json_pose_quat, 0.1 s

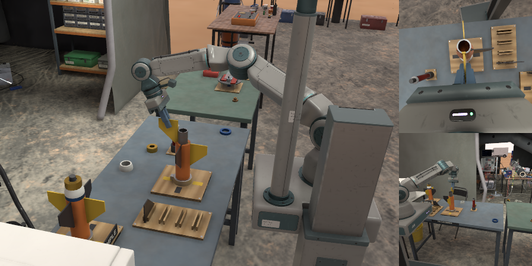R 262 549 1020, -4 -42 -91, -100 9 0, 3. Base. Camera -1035 263 1685, 88 11 -47, 14 -99 3
{"arm": {"position": [0.262, 0.549, 1.020], "rotation": [0.160, 0.658, -0.722, 0.144], "gripper": 0.003}, "base": [0.000, 0.000, 0.000]}

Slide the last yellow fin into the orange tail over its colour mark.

{"arm": {"position": [0.262, 0.549, 1.016], "rotation": [0.161, 0.658, -0.721, 0.145], "gripper": 0.000}}
